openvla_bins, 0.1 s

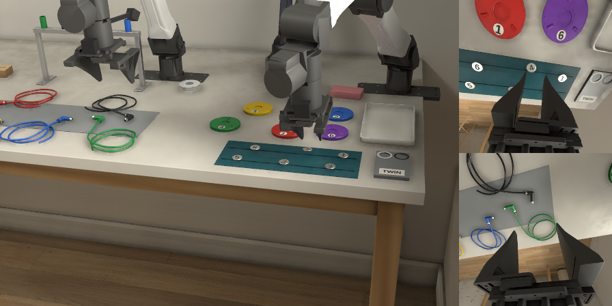R -247 -165 1315, 5 88 48, 96 9 -27, 75. L 164 -38 1209, 9 86 51, 95 7 -29, 34. Camera 570, -4 -89 -46

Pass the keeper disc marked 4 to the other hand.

128 128 128 128 128 128 255 127 132 132 127 127 129 109
